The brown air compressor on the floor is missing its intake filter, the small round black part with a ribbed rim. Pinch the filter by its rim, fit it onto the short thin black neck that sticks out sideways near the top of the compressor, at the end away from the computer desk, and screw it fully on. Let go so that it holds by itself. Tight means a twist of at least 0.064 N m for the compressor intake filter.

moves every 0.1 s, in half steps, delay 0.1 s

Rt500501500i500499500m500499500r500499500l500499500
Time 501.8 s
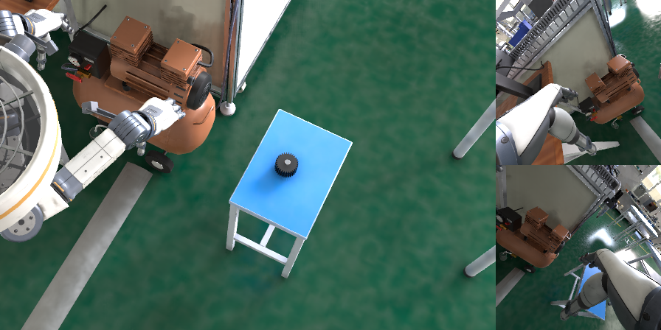C565 R467836426501600500545499589096t515488623i521606624m504606625r487607622l472604602e411788356 L406836479500600500455500411096t515512623i521394624m504394625r487393622l472396602e331811451

R517492504499500494500t500511501i500489501m500488500r500488500l500491504 L502502497500502500500
R542480508494498487500t500514503i500492502m500494500r500492500l500495503 L507506490500508500500
R572468514491496477500t500507501i500494501m500497500r500497500l500500501 L511510483500514500500
R598458518488494471500t500506501i500497500m500499500r500497500l501497501 L513512480500516500500
R610450522486492467500t501521500i500489501m500493500 L514514475500518500500
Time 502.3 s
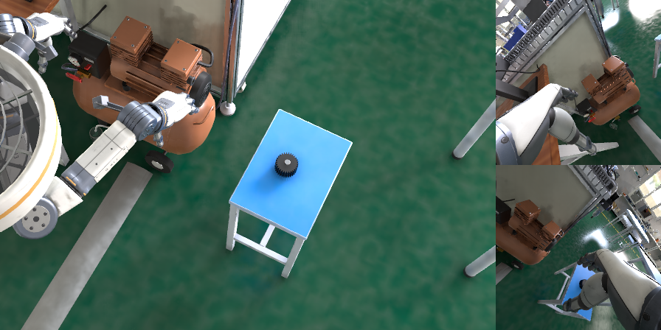C565 R479831428513599496543498590082t515500625i521596626m504599625r487598622l472599605e418789357 L407838477500600500449500414096t515512623i521394624m504394625r487393622l472396602e330811451

R613448521487492465500t500499499i500499499m500496500l500498501 L515516474500520500500
R613450521486494462500t500509500i500495500m500496500 L516514475500520500500
R612452523486494462500t499488499i500505499m500501500 L516514475500520500500
R612450523487492465500m500501500 L516514475500520500500
R613450521487492465500t500491499m500501500 L516514475500520500500
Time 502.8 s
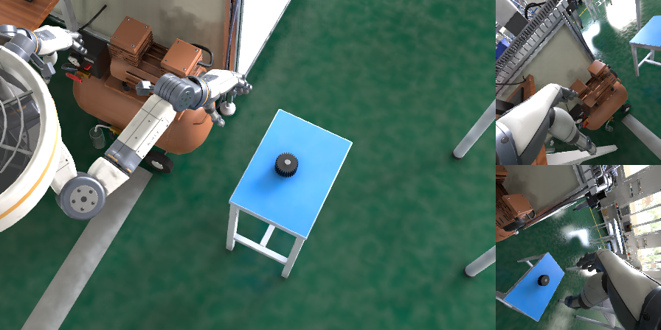C565 R511817433544588485536498593073t515505625i521592626m504594625r488595622l472595607e440785365 L411842470499600500434500425096t515512623i521394624m504394625r487393622l472396602e329811451

R616450520486492462500 L516514475498520499500
R613454521486492462500 L516514475498520499500
R598460518489494466500 L515514474500520500500
R575470513492496476500 L516514475501518498500
R547482509495496485500 L514512478501516498500
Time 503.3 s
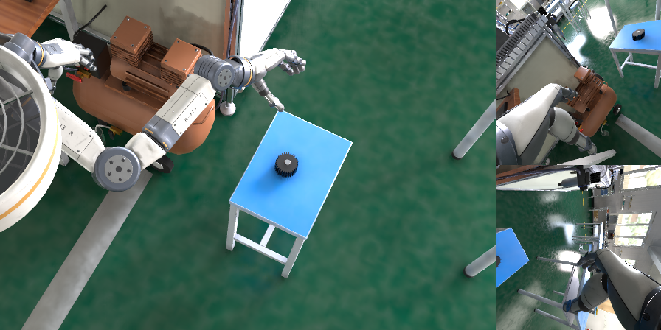C565 R542803438571567478530500595080t515500625i521594625m504595625r488595622l472595607e458774376 L416846462500600500420500440096t515512623i521394624m504394625r487393622l472396602e330811452

R523492505498496492500 L509510482500512500500
L507504490498508499500
hold
L500500500500500500500
hold
R500500500
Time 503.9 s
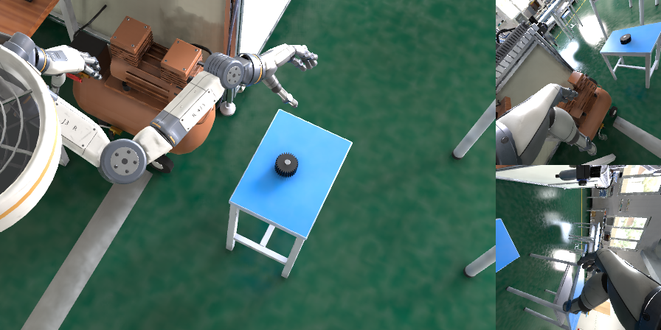C565 R545802438573564478528500596080t515500625i521594625m504595625r488595622l472595607e459773377 L417847460500600500416500445096t515512623i521394624m504394625r487393622l472396602e330811453

R500502500 L500502500
R500508500e500508500 L500508500e500506507
R500514500e500516500 L500516500e500514507
R500522500e502522501 L499522502e499522502
R500528500e502528501 L499528502e500530500
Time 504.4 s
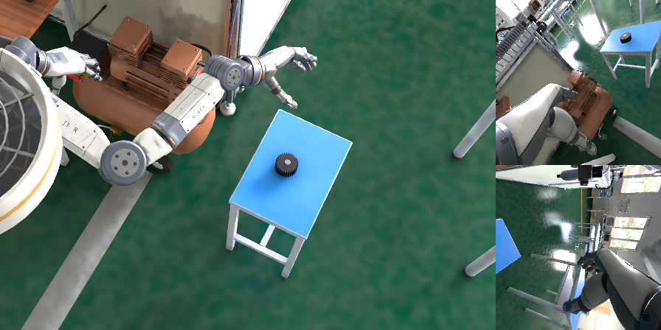C565 R545804438573564478528500596080t515500625i521594625m504595625r488595622l472595607e459775377 L417850459500600500416500445096t515512623i521394624m504394625r487393622l472396602e330812454

R500534500e502536501 L500534500e500536500
R500540500e500540500 L500540500e500540500
R500546500e499544502 L500546500e498542499
R500552500e499546502 L500552500e498542499
R500548500e499544502 L500548500e498542499
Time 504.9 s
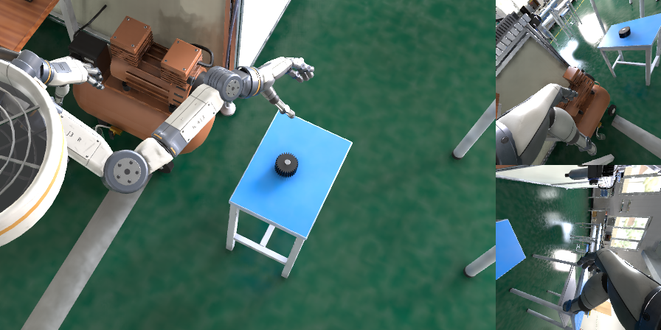C565 R545815438573565478528500596080t515500625i521594625m504595625r488595622l472595607e459785377 L417861460500600500416500445096t515512623i521394624m504394625r487393622l472396602e330822454

R500546500e500542500 L500546500e500542500
R500542500e500542500 L500542500e500542500
R500540500e500542500 L500540500e500542500
R500540500e500542500 L500540500e500542500
R500542500e500542500 L500542500e500542500
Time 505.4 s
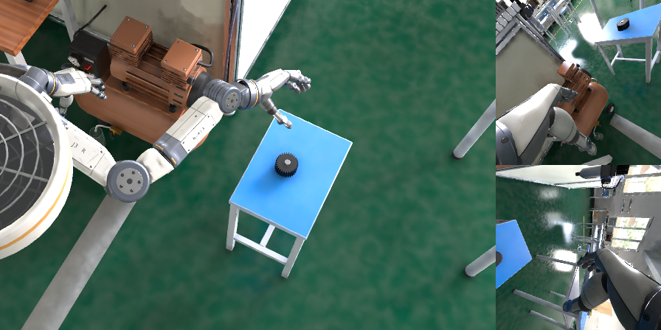C565 R545827438573564478528500596080t515500625i521594625m504595625r488595622l472595607e459796377 L417873460500600500416500445096t515512623i521394624m504394625r487393622l472396602e330833453

R500542500e502540501 L500540500e500542500
R500542500e502540501 L500540500e500540500
R500540500e500542500 L500542500e500542500
R500538500e500542500 L500540500e500542500
R500540500e500540500 L500540500e500542500
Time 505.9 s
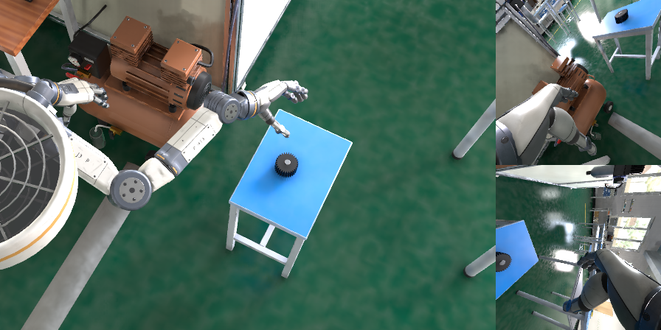C565 R545839438573565478528500596080t515500625i521594625m504595625r488595622l472595607e459808377 L417884460500600500416500445096t515512623i521394624m504394625r487393622l472396602e330845453

R500542500e500542500 L500542500e500542500
R500542500e502542501 L500540500e500542500
R500542500e500542500 L500542500e500542500
R500542500e500542500 L500542500e500542500
R500540500e500540500 L500540500e500542500
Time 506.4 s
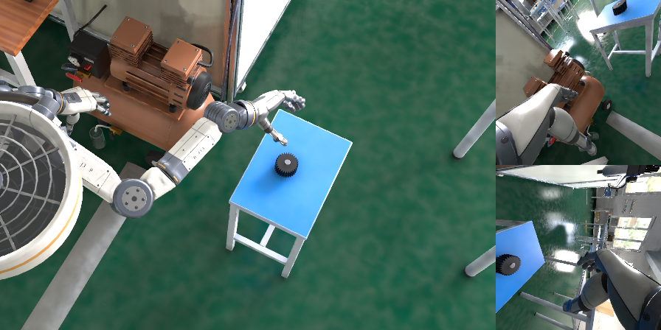C565 R545850438573564478528500596080t515500625i521594625m504595625r488595622l472595607e459819377 L417895460500600500416500445096t515512623i521394624m504394625r487393622l472396602e330856453

R500542500e500542500 L500542500e500542500
R500542500e500542500 L500542500e500542500
R500544500e500542500 L500542500e500542500
R500540500e502542501 L500540500e500542500
R500542500e500542500 L500542500e500542500
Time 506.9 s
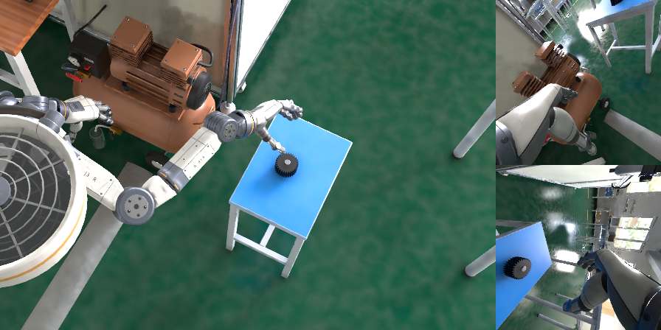C565 R545861438573564478528500596080t515500625i521594625m504595625r488595622l472595607e459830377 L417907460500600500416500445096t515512623i521394624m504394625r487393622l472396602e330867453

R500542500e500542500 L500542500e500540500
R500540500e500540500 L500540500e500540500
R500538500e502540501 L500540500e500540500
R500538500e502540501 L500540500e500540500
R500542500e500542500 L500542500e500542500
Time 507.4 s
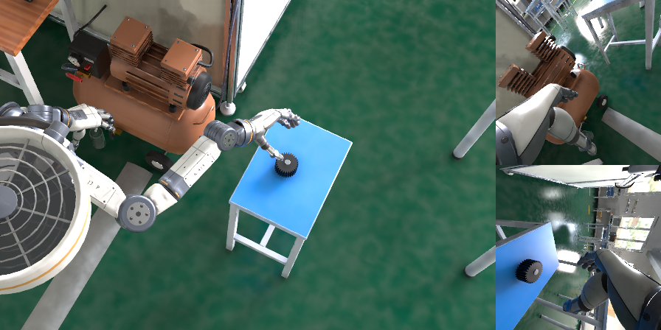C565 R545873438573564478528500596080t515500625i521594625m504595625r488595622l472595607e459844377 L417919460500600500416500445096t515512623i521394624m504394625r487393622l472396602e330881453

R500544500e500542500 L500542500e500542500
R500542500e500540500 L500542500e500542500
R500542500e500540500 L500542500e500542500
R500540500e500542500 L500540500e500542500
R500540500e500542500 L500540500e500542500
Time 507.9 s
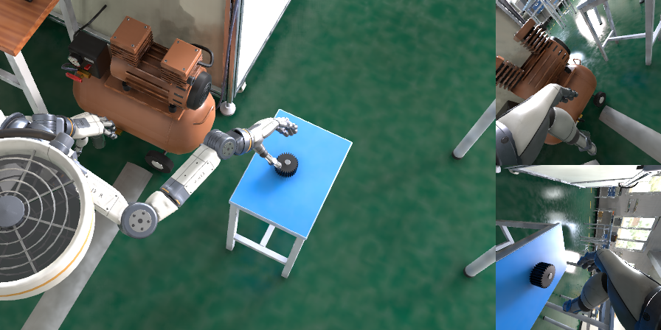C565 R545884438573565478528500596080t515500625i521594625m504595625r488595622l472595607e459853377 L417929460500600500416500445096t515512623i521394624m504394625r487393622l472396602e330890453

R500540500e500542500 L500540500e502542501
R500536500e502538501 L500536500e502542501
R500528500e503534499 L500528500e502540501
R500520500e503524499 L500520500e502528501
R500512500e500514500 L500512500e500514500
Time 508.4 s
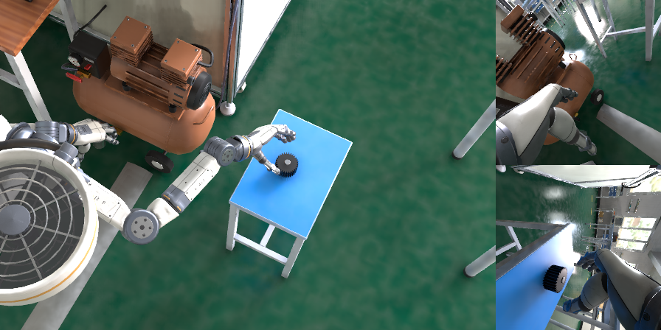C565 R545893438573564478528500596080t515500625i521594625m504595625r488595622l472595607e459863377 L417938460500600500417500445096t515512623i521394624m504394625r487393622l472396602e330901454

R500506500 L500506500e500504500
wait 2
L500502500
hold
R500502500
R503514502
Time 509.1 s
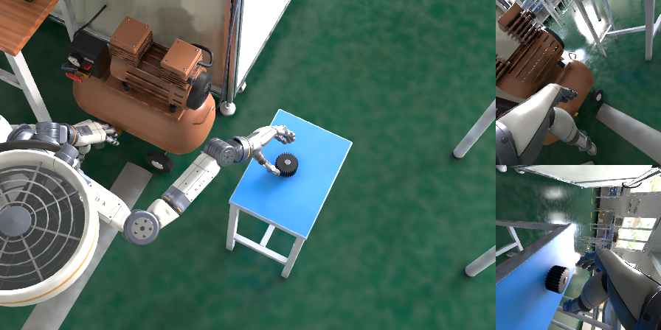C565 R545894438573564478528500596080t515500625i521594625m504595625r488595622l472595607e459865377 L417939460500600500416500445096t515512623i521394624m504394625r487393622l472396602e330903454

R507530504498502499500t500502500i500497500m500497500r500497500l500498501
R512544500t500503500i500498500m500499500
R516548498t500501500i500498500m500498500r500498500
R515542495t500501500m500500499r500497500l500497501
R512532496t500505500i500496500m500498500
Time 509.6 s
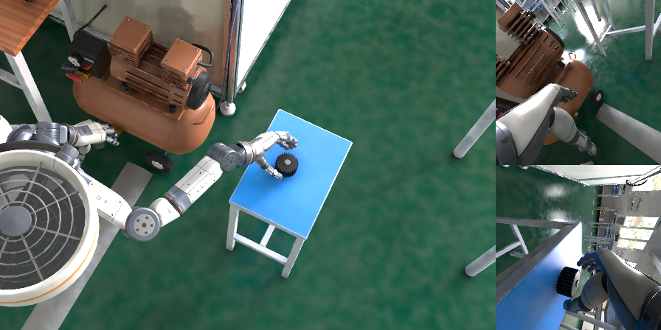C565 R548903438573564477529500596075t515502625i521592625m504593625r488592622l472593608e459868380 L417939460500600500416500445096t515512623i521394624m504394625r487393622l472396602e330903454

R506516499t500501500i500498500m500498500l500499500
R501506498t500504500i500497500m500497500
Rt500500499i500499500
Rt500505500i500496500r500495500l500497501
Rt500501500i500498500m500498500r500498500l500494501
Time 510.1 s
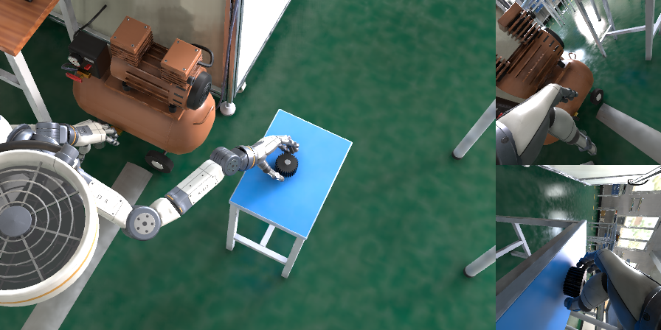C565 R549907438573564477529500596068t515506624i521588625m504589625r488590622l472591608e459869381 L417939460500600500416500445096t515512623i521394624m504394625r487393622l472396602e330903454

Rt500505500i500490500m500488500r500489500l500492501
Rt500508500i500497500m500498500r500496500l500497500
Rt500501500i500498500m500498500l500498500
Rt500501500i500498500m500499500r500495500l500495500
Rt500508500i500492500m500495500
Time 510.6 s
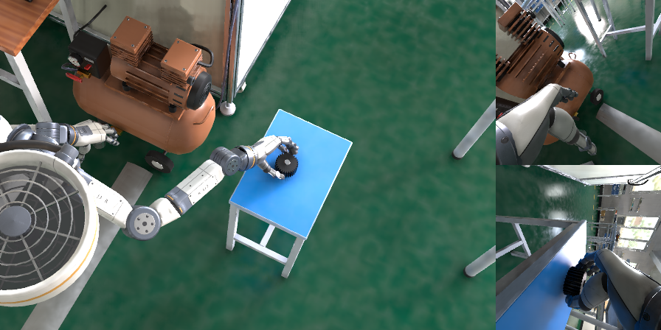C565 R549906438573564477529500596058t515511625i521583625m504584625r488582622l472583609e459869381 L417939460500600500416500445096t515512623i521394624m504394625r487393622l472396602e330903454

Rt501518498i500489499m500494499
Rt501522497i500489499m500494499
R502490501
R502478501t501522496i499487498m500492499r500496499l500497500
R499462502
R494456501
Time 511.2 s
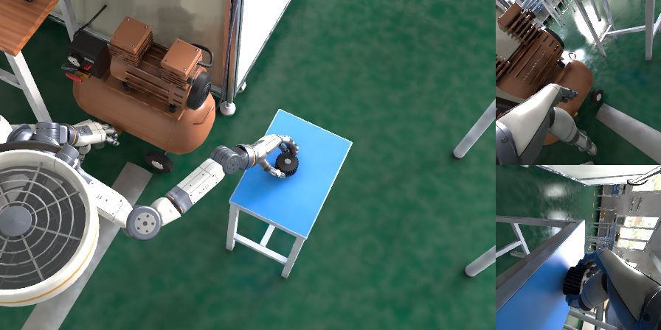C565 R550903438573564477529500596053t516513624i521581626m504581625r487576621l472577609e460867380 L417939460500600500416500445096t515512623i521394624m504394625r487393622l472396602e330903454

R496468502
R499488502
hold
hold
R492490505510494507500
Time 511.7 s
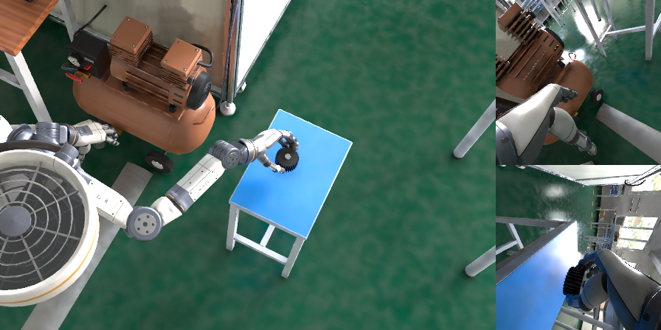C565 R549898438573564477529500596053t516513624i521580625m504581625r487575621l472576609e460865379 L417939460500600500416500445096t515512623i521394624m504394625r487393622l472396602e330903454

R485476512520488513500
R473464523528482519500
R461462534537478524500
R452466545541476525500
R446472550543476526500
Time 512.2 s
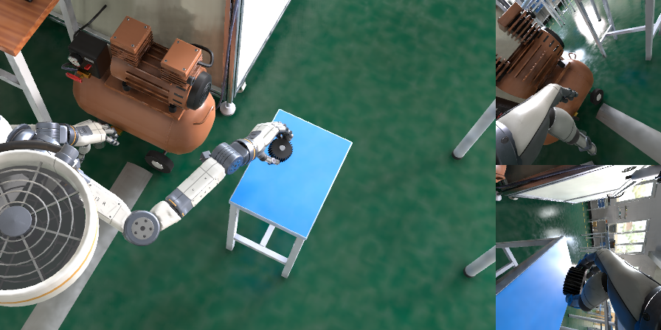C565 R541891446564577505516480597053t516513624i521580625m504581625r487575621l472576609e459862374 L417939460500600500416500445096t515512623i521394624m504394625r487393622l472396602e330903454

R442478556540476526500
R439484561540476526500t499522497
R434492564542474527500
R435498563540474526500
R435504563540476526500
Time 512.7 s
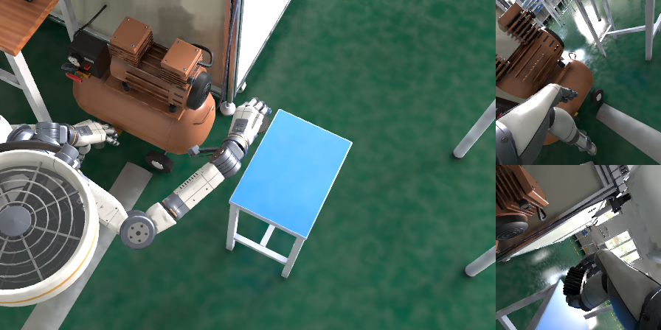C565 R526887461542580544505450587053t515512624i521580625m504581625r487575621l472576609e457870378 L417939460500600500416500445096t515512623i521394624m504394625r487393622l472396602e330903454

R437508564540476526500
R438514562542474527500
R442516560540474526500
R445522555540476526500
R449524548540476526500
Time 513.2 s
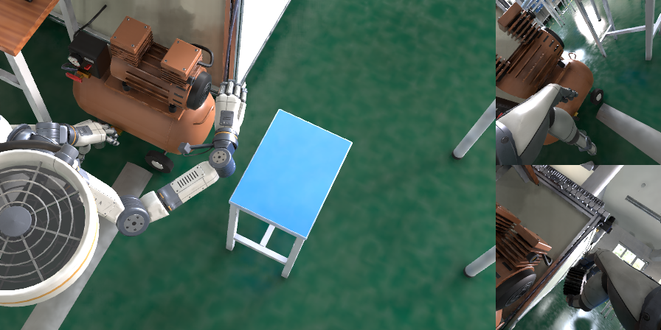C565 R508889479510563577502422563053t514512624i521580625m504581625r487575621l472576609e451885392 L417939460500600500416500445096t515512623i521394624m504394625r487393622l472396602e330903454

R454530542540476526500
R460530536539476525500
R469526525530480520500
R480518516522486514500t502522496r500499500
R490512505513492509500
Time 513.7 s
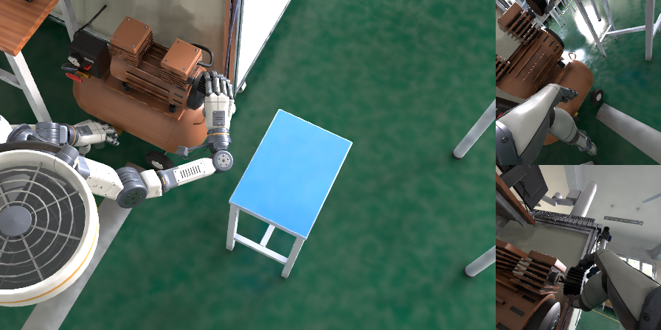C565 R496894490481530593511406533053t514512624i521580625m504581625r487575621l472576609e448888412 L417939460500600500416500445096t515512623i521394624m504394625r487393622l472396602e330903454

R496506502
hold
R500500500
hold
hold
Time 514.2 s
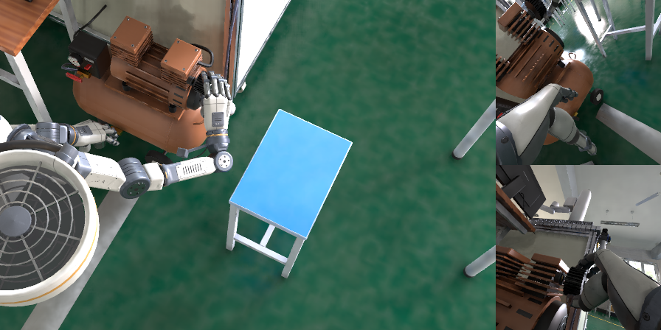C565 R495896491476524594514405527053t515512624i521580625m504581625r487575621l472576609e450887416 L417939460500600500416500445096t515512623i521394624m504394625r487393622l472396602e330903454

R494502494
R488502490498498499500
R486502493
R487500501
R490500505
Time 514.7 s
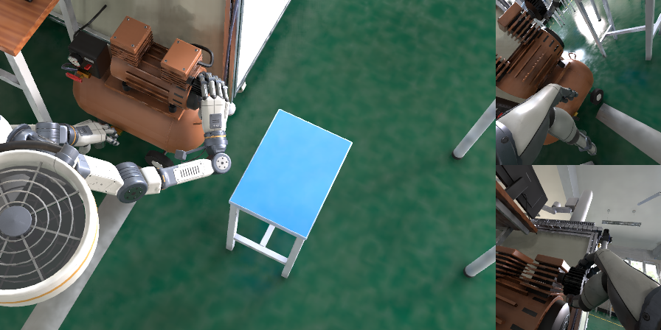C565 R493896490476525594513405528053t515512624i521580625m504581625r487575621l472576609e448889414 L417939460500600500416500445096t515512623i521394624m504394625r487393622l472396602e330903454

R492500505
hold
R495500504
hold
hold
R499498502486500507500
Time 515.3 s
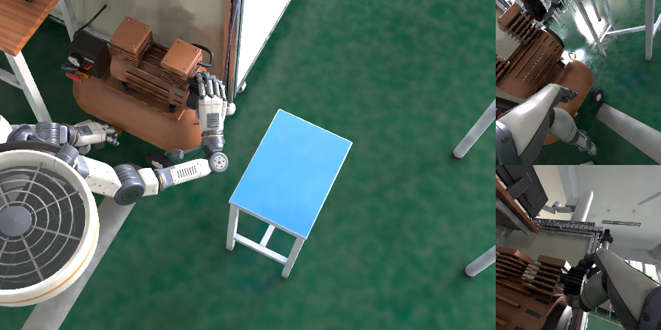C565 R491896490476525594513405528053t515512624i520580625m504581625r487575621l472576609e446890413 L417939460500600500416500445096t515512623i521394624m504394625r487393622l472396602e330903454

R503496502466500516500t501521498i500488499e498506451
R504494505449500524500t501520498i500489499
R504492505440500530500t500519498
R506492506437502531500m500493499
R505492508436502532500
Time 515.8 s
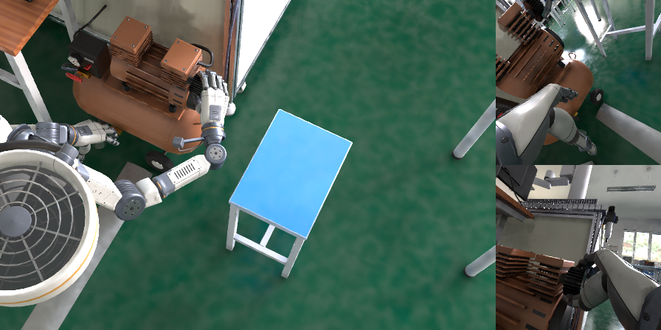C565 R491895491470550581528423558053t515512624i521580625m504581625r487575621l472576609e448889401 L417939460500600500416500445096t515512623i521394624m504394625r487393622l472396602e330903454

R505494510436500532500
R505496510436500532500
R505496510435502534500
R506498509436502532500
R506500509437502531500
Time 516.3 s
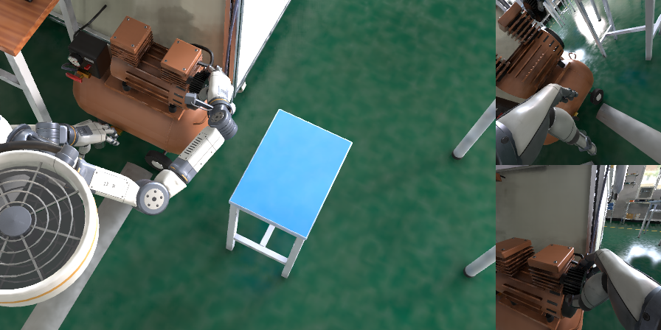C565 R492895492447576537544487589053t515512625i521580625m504581625r487574621l472576609e466867403 L417939460500600500416500445096t515512623i521394624m504394625r487393622l472396602e330903454

R506502509438502529500
R505502508445502526500
R504500505458502520500t499514498i500492499m500495499
R501500503476500511500t500505500i500497500m500498500
R500498500491498503500t500499500i500501500m500501500r500501500l500501500
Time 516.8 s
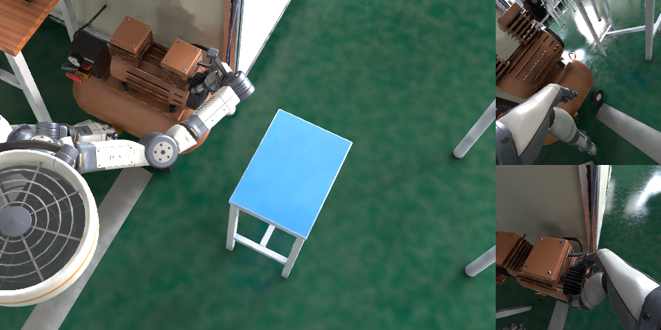C565 R492895493430571504542537583053t515512624i521581626m504582626r487574621l472576609e468856425 L417939460500600500416500445096t515512623i521394624m504394625r487393622l472396602e330903454

Rt500496500i500502500m500502500r500503500l500503500
Rt500494500i500503500m500503500r500506500l500506500
Ri499503500m500503500r500511500l501509500
Rt500498500
Ri500501500m500500499
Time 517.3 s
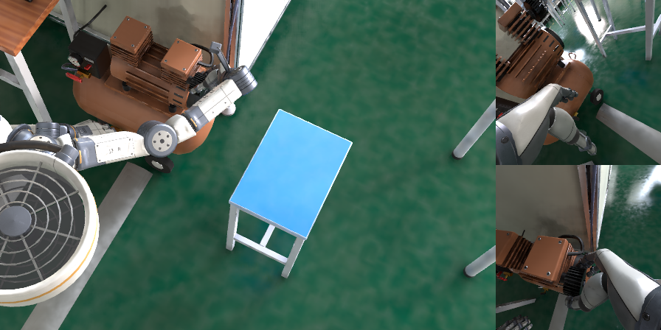C565 R492895492429570500541541581063t515507625i521585626m504586626r487581621l472583609e467854428 L417939460500600500416500445096t515512623i521394624m504394625r487393622l472396602e330903454

R499500502503500499500t500498500i500502500m500502500r500504500l500503500
R500500500517500492500m500502500l500502500
R499500497531500485500t500499500
R498500492542500480500l500502499e507540402
R495498492552500474500
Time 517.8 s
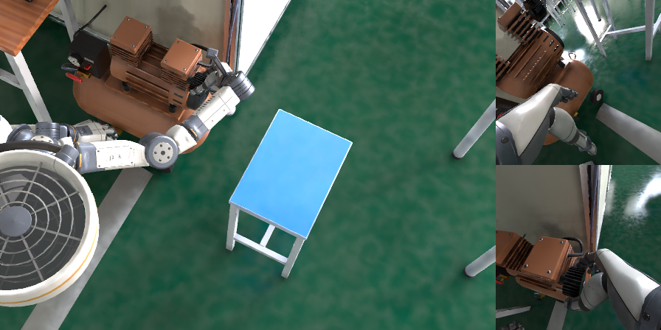C565 R492895492433574509543529586068t515505625i521588626m504588626r487589621l473588609e468859420 L417939460500600500416500445096t515512623i521394624m504394625r487393622l472396602e330903454

R494500491561500473500l500501500
R492500490565500470500l500499501
R495502490568500468500l500500501
R495506490572498466500
R496512488573500464500
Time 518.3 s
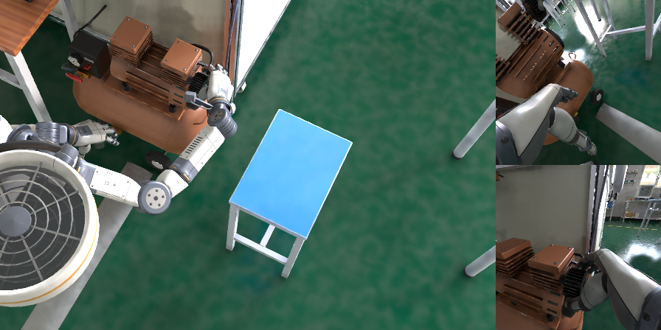C565 R491894492454573551542467585068t515505625i521588626m504589626r487589621l473590609e463871395 L417939460500600500416500445096t515512623i521394624m504394625r487393622l472396602e330903454

R496514488579500463500
R494516491580500461500i500501500r500498500l500499500
R492516497572498466500t500506500i500498500m500498500
R492512502556498472500i500494500m500493500r500493500l500496500
R492504505530498486500t500510500i500489500m500489500l499494499
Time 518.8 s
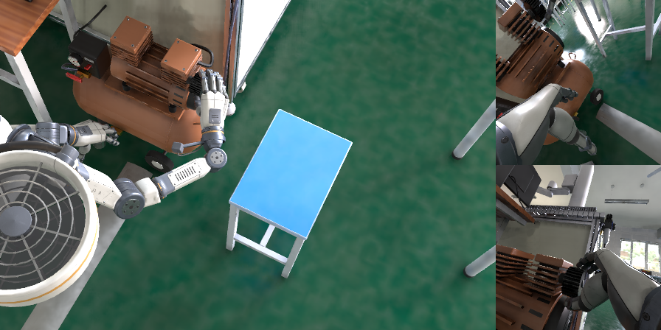C565 R492896490475535590519411541066t515507625i521588626m504588626r487587621l473585610e446891406 L417939460500600500416500445096t515512623i521394624m504394625r487393622l472396602e330903454

Rt500504500i500499500m500498500r500495500l499499499
Rt501510499i500498499m500500499
R496500502500498500500t502517498i500495499m500499499
Rm500497499
R499498502496500502500t502518497i500490499m500493499r500496500l500497499
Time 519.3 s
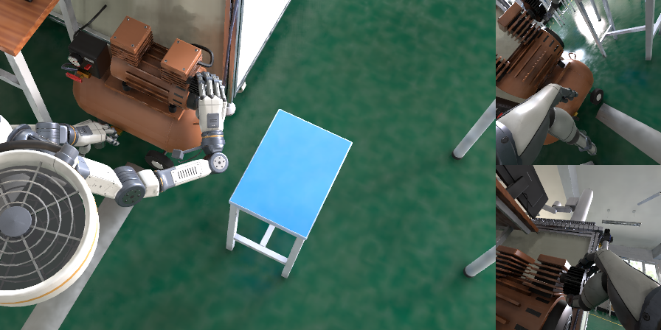C565 R491896490476525594513405529055t514513624i521582625m504583625r487581621l473582610e447890412 L417939460500600500416500445096t515512623i521394624m504394625r487393622l472396602e330903454

R501494503482500510500l500496499
R502492504465500518500t502517498
R502490504450500525500t502518498
R504490505440500530500
R505490508436502532500e555442441
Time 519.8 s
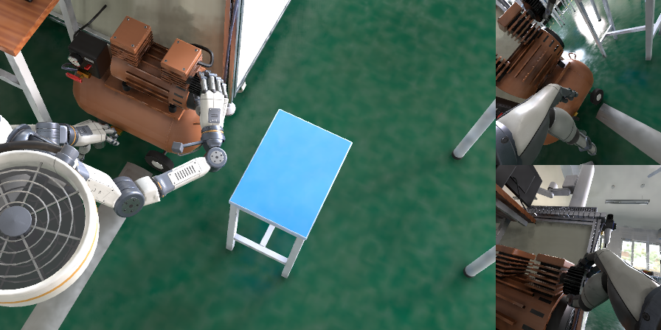C565 R491896491472543586524417550054t515513624i521581625m504582625r487577621l473578609e447890403 L417939460500600500416500445096t515512623i521394624m504394625r487393622l472396602e330903454

R503490509436502532500
R503492509436502532500
R505494510436502532500
R505496510436502532500
R507498512436502532500
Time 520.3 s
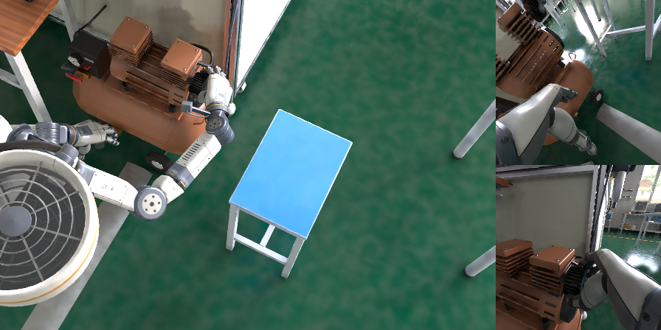C565 R491895492452575545542475587053t514512624i521581625m504581625r487577621l473578609e465867399 L417939460500600500416500445096t515512623i521394624m504394625r487393622l472396602e330903454

R507500512435502534500
R505500510439502532500
R503500509448502526500
R503500507460500517500t501512499i499495500m500497500
R501498503480500509500t500503500i500499500m500499500
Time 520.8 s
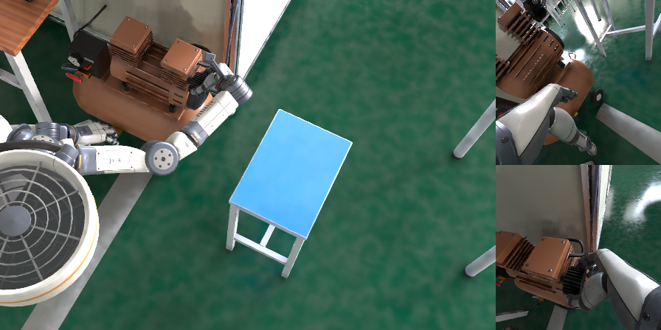C565 R492895492432573507543531585053t515513624i521581625m504581625r487577621l473578609e468857421 L417940460500600500416500445096t515512623i521394624m504394625r487393622l472396602e330903454

Rt500498500i500501500m500501500r500502500l500502500
Rt500496500i500503500m500503500r500504500l500504500
R499500502500500500500t501495500i500503500m500503500r500505500l500505500
hold
Rr500506500l501504500
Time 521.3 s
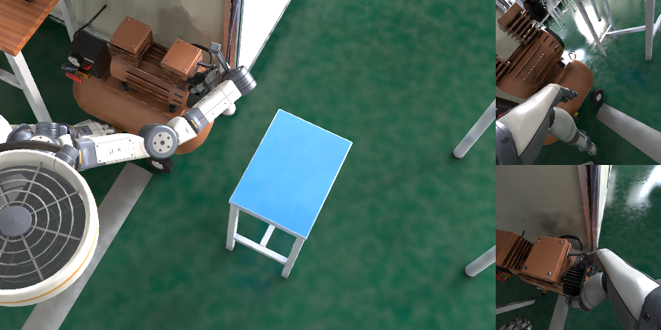C565 R492895493429571501542540581061t514509624i521585625m504585626r487581621l473582609e468854427 L417939460500600500416500445096t515512623i521394624m504394625r487393622l472396602e330903454

Rl500506500
R500500500506500499500t500498500i500503500m500502500r500506500
R499500497521500490500t500498500
R499500494535500482500l501500501
R497500491546500477500e504538398
